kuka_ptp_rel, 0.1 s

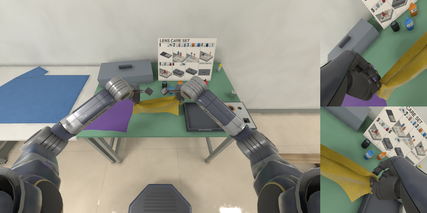R joints 30 51 -66 97 22 -84 42, 554 -99 992, 5 -1 -100, 100 6 4, 0, tips 21 57 115, 20 70 124, 5 41 122, -13 51 122, -28 53 109. L joints 38 57 -76 99 29 -79 47, 554 124 991, 5 0 -100, -100 5 -5, 0, tips 17 -34 123, 21 -48 125, 3 -43 124, -13 -47 122, -27 -49 109. Torso joints 644. Base. Head 0 52. Camera 110 0 1499, 62 0 -79, 0 -100 0

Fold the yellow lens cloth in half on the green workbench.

R: PTP_REL {A1 -0.27, A2 0.17, A3 0.14, A4 -0.87, A5 0.22, A6 0.45, A7 -0.19}
L: PTP_REL {A1 -0.34, A2 0.10, A3 0.12, A4 -0.87, A5 0.20, A6 0.41, A7 -0.25}
SET_base({forward -14.0, left 0.0, turn_left -0.01})
